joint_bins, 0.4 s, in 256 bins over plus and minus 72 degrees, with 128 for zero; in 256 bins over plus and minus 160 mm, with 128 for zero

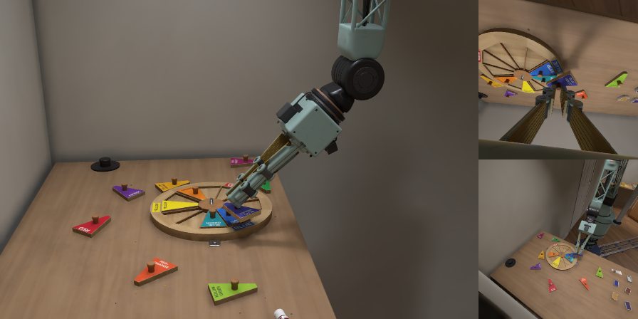R joints -34 37 142 -14 -43 4, 594 443 98, 48 52 -71, -70 71 4, 13. Torso joints 143. Base. Camera -56 1311 577, 56 -75 -35, -80 -60 0

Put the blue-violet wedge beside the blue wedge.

148 129 121 76 133 140 0 128 128 128 128
